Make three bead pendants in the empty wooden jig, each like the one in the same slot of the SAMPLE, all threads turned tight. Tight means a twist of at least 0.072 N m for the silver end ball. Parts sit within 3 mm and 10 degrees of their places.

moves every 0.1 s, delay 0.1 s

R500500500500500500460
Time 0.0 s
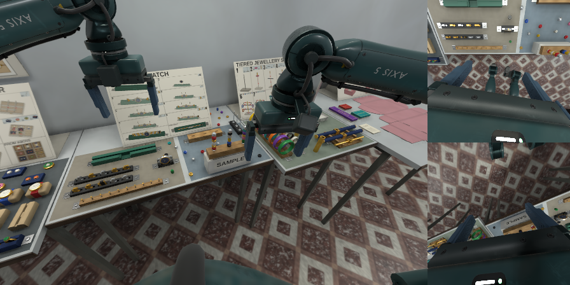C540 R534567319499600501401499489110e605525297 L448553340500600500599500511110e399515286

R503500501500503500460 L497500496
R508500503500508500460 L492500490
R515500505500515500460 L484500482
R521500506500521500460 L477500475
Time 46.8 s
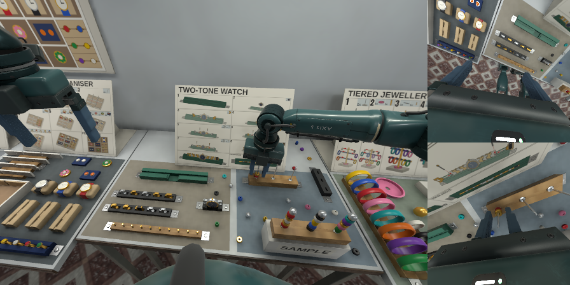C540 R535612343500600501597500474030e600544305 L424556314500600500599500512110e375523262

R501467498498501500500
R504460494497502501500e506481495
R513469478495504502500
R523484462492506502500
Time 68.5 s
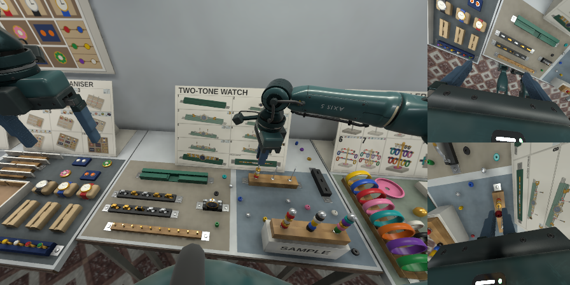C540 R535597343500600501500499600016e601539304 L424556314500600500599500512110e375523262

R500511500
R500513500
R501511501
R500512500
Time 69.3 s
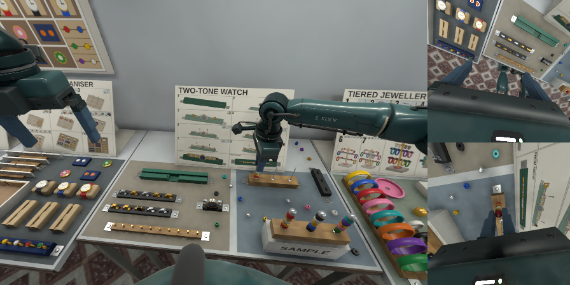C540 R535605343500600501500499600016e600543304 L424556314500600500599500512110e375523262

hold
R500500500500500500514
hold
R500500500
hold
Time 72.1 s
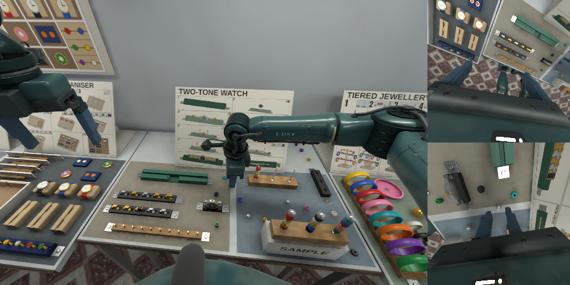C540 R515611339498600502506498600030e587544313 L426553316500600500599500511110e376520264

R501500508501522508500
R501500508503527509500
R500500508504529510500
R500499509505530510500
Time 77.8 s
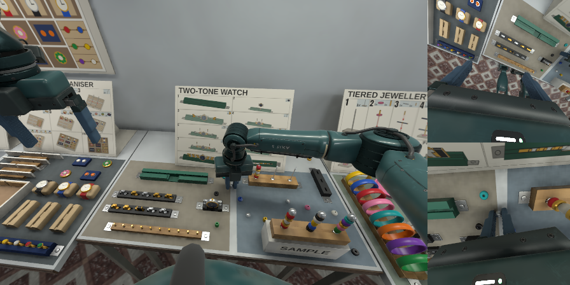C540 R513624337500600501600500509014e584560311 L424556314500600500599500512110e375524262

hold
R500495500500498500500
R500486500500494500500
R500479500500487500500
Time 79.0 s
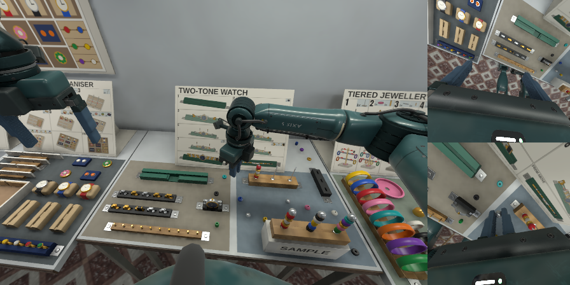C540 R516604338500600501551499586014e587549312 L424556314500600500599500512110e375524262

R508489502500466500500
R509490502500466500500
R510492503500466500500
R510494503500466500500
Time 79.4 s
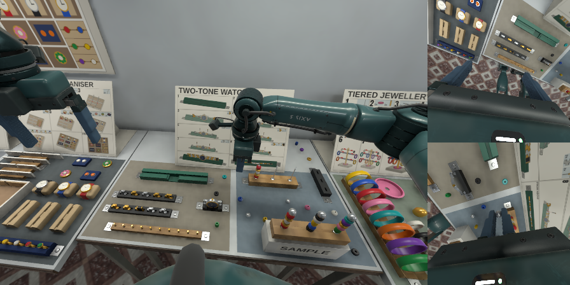C540 R520600339500600502502498600014e590547310 L424556314500600500599500512110e375524262

R511495503500466500500
R511495503500466500500
R511496502500466499500e508494496
R512498503500466499500e507495496
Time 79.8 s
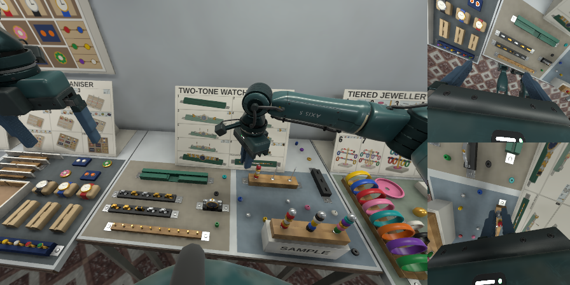C540 R524598340500600502452498588014e594545309 L424556314500600500599500512110e375524262

R512498503500466500500e509496495
R513499503500467500500e510498494
R514499503500470500500
R515499504500477500500
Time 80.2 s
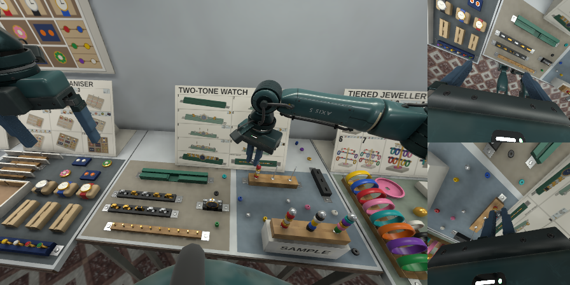C540 R530597342499600502417498555014e598544306 L424556314500600500599500512110e375523262

R516500504500485500500
R513500504500492500500
R506500502
hold
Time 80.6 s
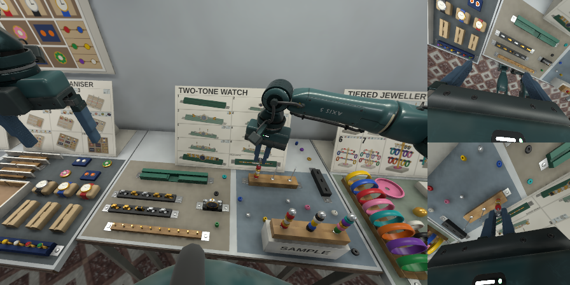C540 R535597343499600502409498542014e601544304 L424556314500600500599500512110e375523262

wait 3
R500500500
hold
hold
R500505499
R500510498499500500500
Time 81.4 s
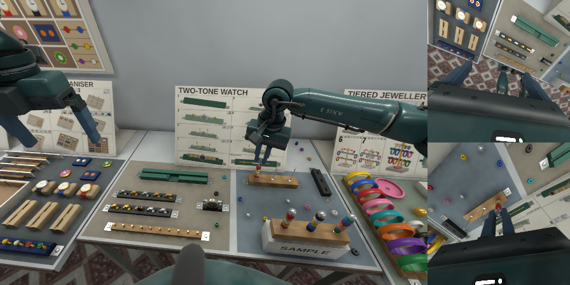C540 R535598343499600502409498542014e601544304 L424556314500600500599500512110e375523262

R500511499
R500509500
R500505500
hold
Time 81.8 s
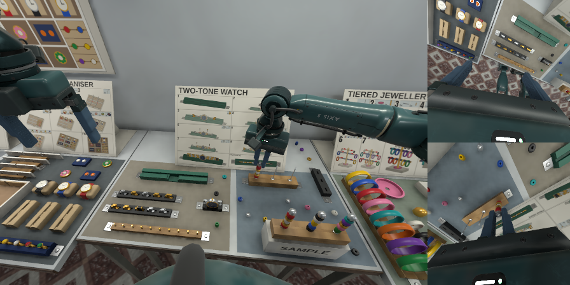C540 R535601343499600501409499542014e601546304 L424556314500600500599500512110e375523262

hold
R500501500
R500503501500504499500
R500502501500523500500
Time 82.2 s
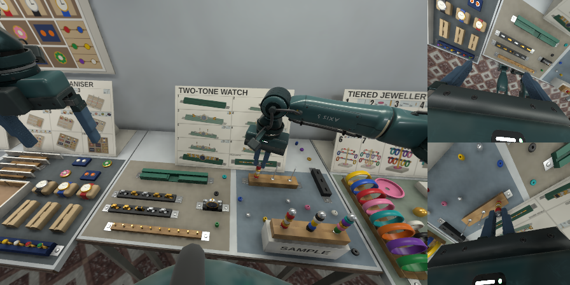C540 R535602343499600501410499544014e601546304 L424556314500600500599500512110e375523262

R501502501500543500500
R501502500500553500500
R500502500500556500500
R500502500500556500500e500500500
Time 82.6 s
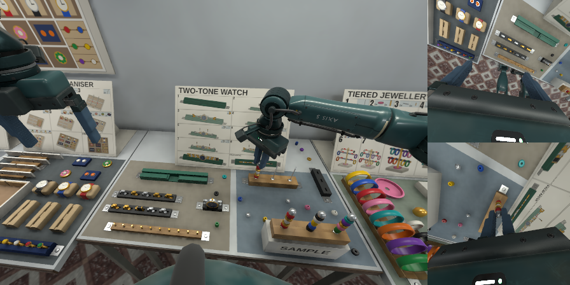C539 R536599346500600501462498593014e601545307 L425554318500600500599500512110e375521266

R500502500500556500500
R500502500500556500500
R500502500500555501500
R501502500500555501500
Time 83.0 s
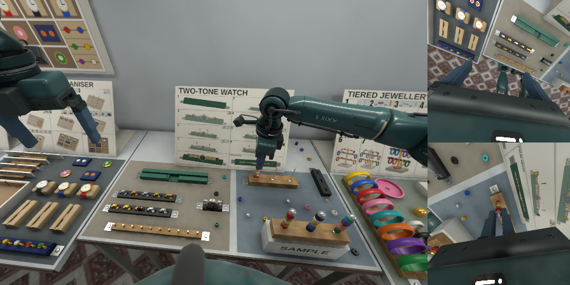C539 R536599346499600501543499590014e601545307 L425554318500600500599500512110e375521266

R501502500500556500500
R500502500500556500500e500500500
R500502500500556500500
R500502499499556500500
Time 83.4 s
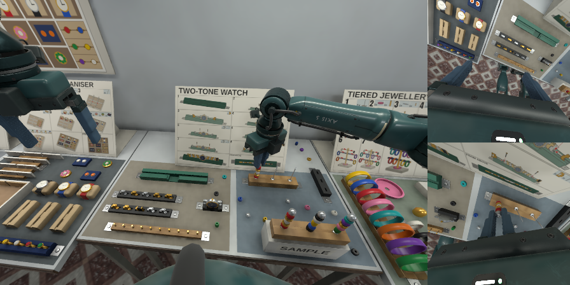C539 R536599346500600502596500530014e601545307 L425554318500600500599500512110e375521266

R500502500499555500500
R500502500500555500500
R500502500500556500500e500501500
R500502500500556500500
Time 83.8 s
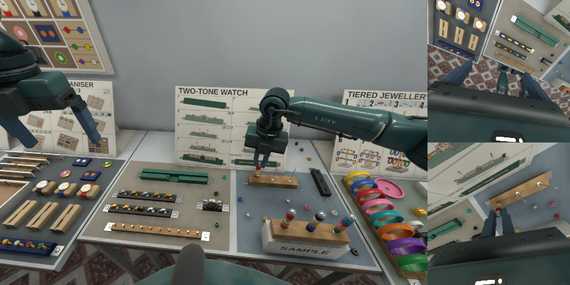C539 R536599346500600501586501450014e601546307 L425554318500600500599500512110e375521266

R500502500500556500500
R500502500500556500500
R500502500500555501500e500500500
R500502500500555501500
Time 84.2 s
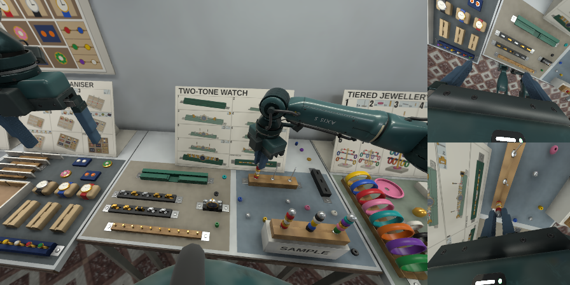C539 R536600346500600501522501402014e601547307 L425554318500600500599500512110e375521266

R500502500500552500500
R501502500500533500500
R501502500500512500500
hold
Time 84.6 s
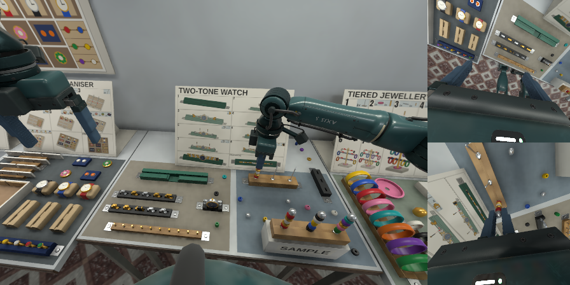C539 R536599346499600501473501404014e601547307 L425554318500600500599500512110e375521266

hold
R500502500500501500510
R500502500500501500509
hold
hold
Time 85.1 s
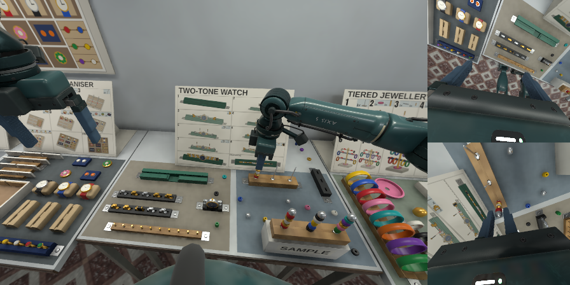C540 R535602343499600501472501404023e601550304 L424556314500600500599500512110e375524262

R500499500500488500500
R500499500500467500500
R500500500500453499500
R500500500500449499500
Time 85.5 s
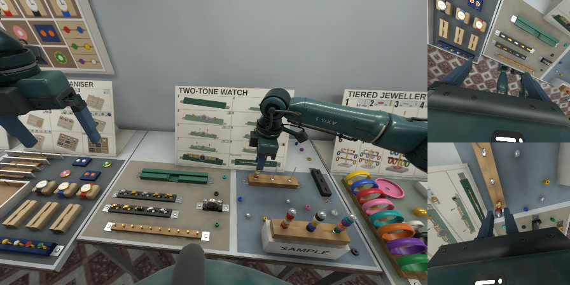C540 R535602343499600501504501400023e601550304 L424556314500600500599500512110e375523262

R500500500500448500500
R500500500500448500500
R500500500500448500500e501494500
R500500500500448500500
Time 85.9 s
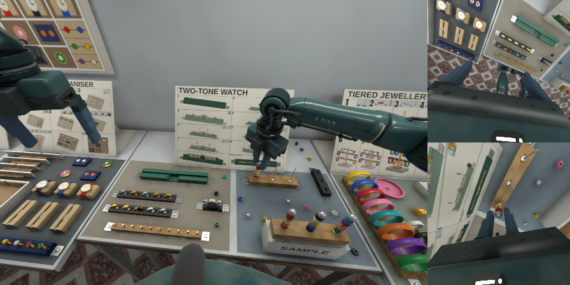C540 R535602343500600501573501432023e601549304 L424556314500600500599500512110e375524262

R500500500500448500500
R500500500500448500500
R500500500500448500500
R500500500500447500500
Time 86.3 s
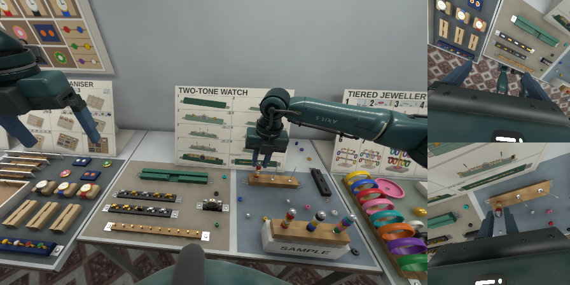C540 R535602343499600501600501504023e601548304 L424556314500600500599500512110e375523262

R500500500500447500500
R500500500500448500500
R500500500500448500500
R500500500500448500500
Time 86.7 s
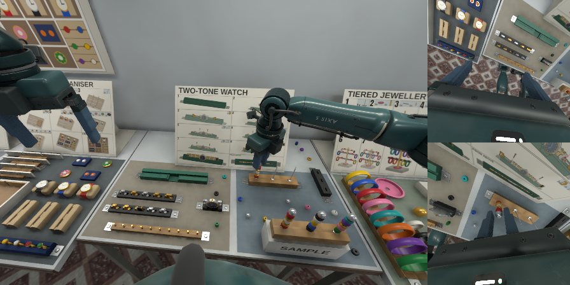C540 R535602343499600501567500574023e601548304 L424556314500600500599500512110e375523262

R500500500500448500500e499495501
R500500500500448500500
R500500500500448500500
R500500500500448500500
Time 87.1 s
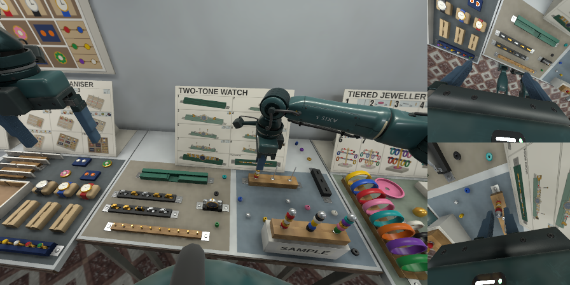C540 R535602343499600501495499600023e601547304 L424556314500600500599500512110e375523262

R500500500500448500500
R500500500500448500500
R500500500500448500500
R500500500500448500500
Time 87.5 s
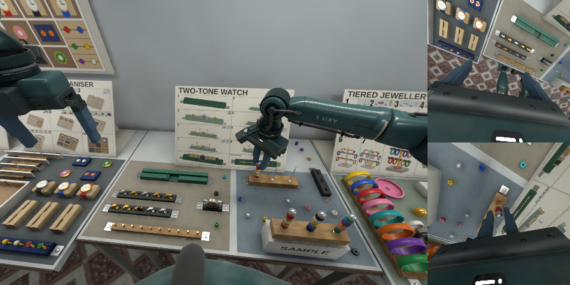C540 R535602343499600501426499567023e601547304 L424556314500600500599500512110e375523262

R500500500500448500500e499496501
R500500500500448500500
R501500500500448500500
R501500500500448500500
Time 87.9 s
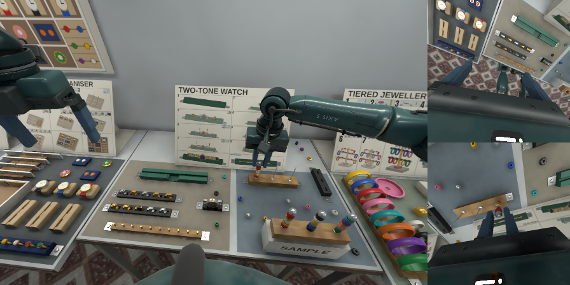C540 R535602343499600501400499495023e601546304 L424556314500600500599500512110e375523262

R500500500500448499500
R499500500500447499500
R500500500500459500500
R500500500500481500500
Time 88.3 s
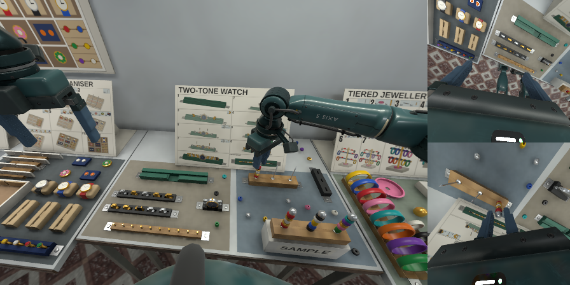C540 R535602343500600501432500427023e601546304 L424556314500600500599500512110e375523262

R500500500500495500500
hold
R500500500500500500477
hold
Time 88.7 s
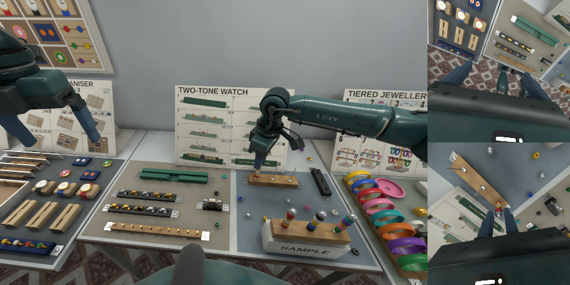C540 R535602343500600501439500421023e601546304 L424556314500600500599500512110e375523262

hold
hold
hold
hold
R500500500500512500500
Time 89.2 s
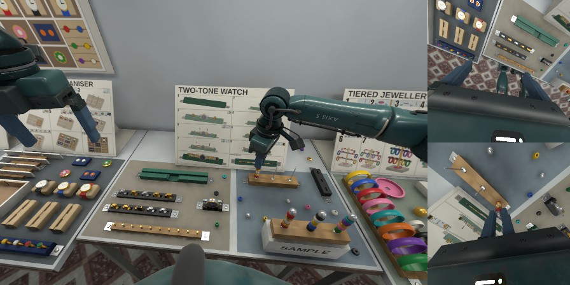C540 R535602343500600501439500421014e601546304 L424556314500600500599500512110e375523262

R500500500500533500500e500498500
R500500500500548500500
R500500500500552500500
R500500500500552500500
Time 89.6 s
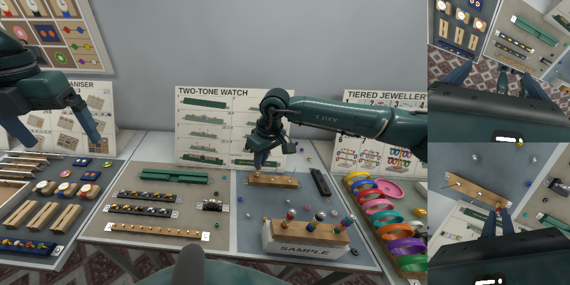C540 R535602343500600501408500462014e601546304 L424556314500600500599500512110e375524262

R500500500500552500500
R500500500500552500500
R500500500500552500500e502498499
R501500500500552500500
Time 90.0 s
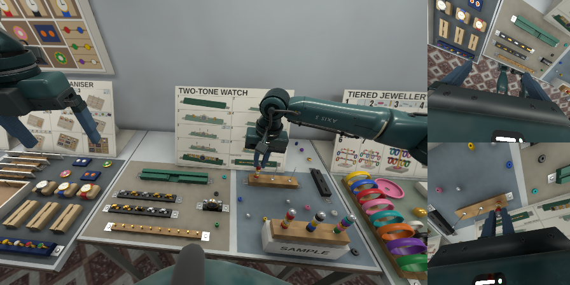C540 R535602343499600501408499538014e601547304 L424557314500600500599500512110e375524262

R501500500500552500500
R500500500500553500500
R500500500500553500500
R500500500500552500500
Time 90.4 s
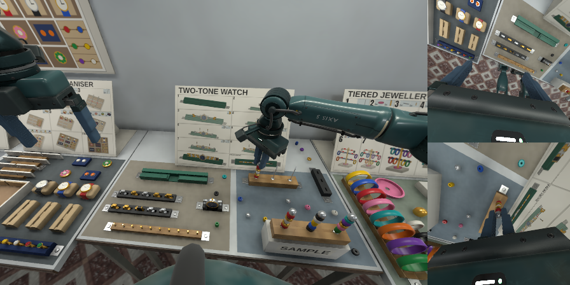C540 R535602343499600501462499593014e601547304 L424556314500600500599500512110e375523262

R500500500500552500500
R500500500500552500500e500499500
R500500500500552500500
R500500500500553500500
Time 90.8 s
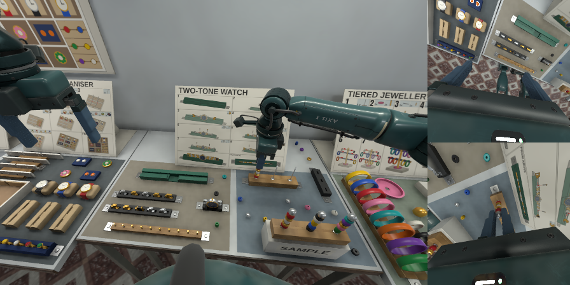C540 R535602343499600501539499592014e601547304 L424556314500600500599500512110e375523262

R500500500500553500500
R500500500500552500500
R500500500500552500500
R500500500500552500500e499498501
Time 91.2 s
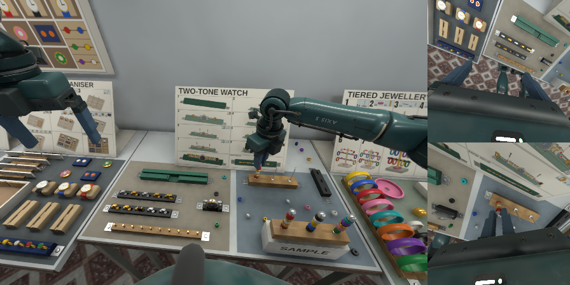C540 R535603343499600501593500537014e601549304 L424557314500600500599500512110e375524262

R500500500500552500500
R500500500500552500500
R500500500500553500500
R500500500500553500500
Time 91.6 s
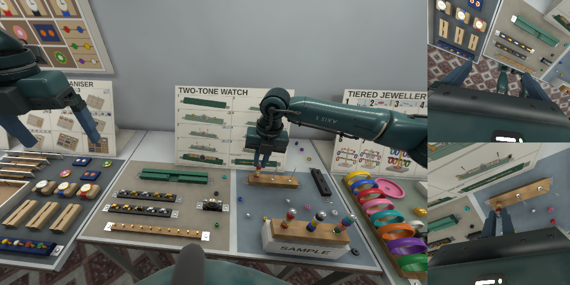C540 R535602343500600501592501460014e601549304 L424556314500600500599500512110e375523262

R500500500500552500500
R500500500500552500500
R500500500500552500500e500499500
R500500500500552500500
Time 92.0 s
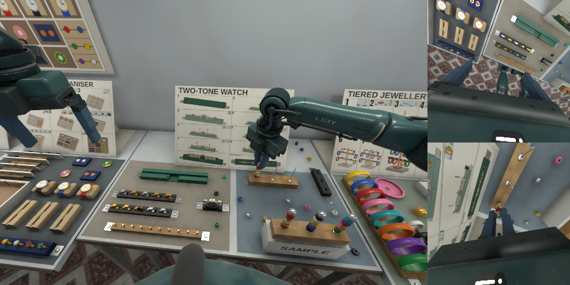C540 R535602343500600501537501407014e601549304 L424556314500600500599500512110e375523262

R500500500500553500500
R500500500500541500500
R500500500500520500500
hold
